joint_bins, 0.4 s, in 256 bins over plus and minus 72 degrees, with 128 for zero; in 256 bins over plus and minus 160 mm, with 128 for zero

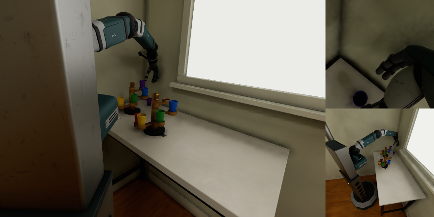R joints 14 63 42 50 28, 794 -156 191, -7 31 -95, 77 -58 -24, 63, tips 15 8 124, 22 86 126, 4 86 125. Torso joints 667. Base. Camera -327 -231 367, 94 -3 -33, -1 -100 6

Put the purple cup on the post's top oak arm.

128 139 130 115 128 167 128 128 128 128 128 128 128 128 128 128 128 128 128
